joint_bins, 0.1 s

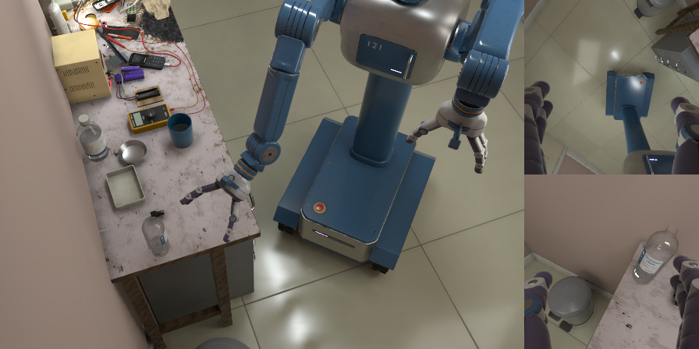R joints 125 -7 92 46 29 57, 751 -257 178, 78 -31 -54, -28 -95 14, 126, tips 0 -75 146, 12 74 147, -12 74 147. L joints 160 0 64 0 -96 90, 547 225 518, 0 0 -100, 0 -100 0, 126, tips 0 75 145, 12 -74 147, -12 -74 147. Torso joints 701. Camera 1338 167 1507, -49 -22 -84, -43 90 1

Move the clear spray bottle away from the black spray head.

127 128 133 132 138 141 255 128 128 128 128 128 128 128 128 128 128 128 128 128 128 128 255 128 128 128 128 128 128 128 128 128 128
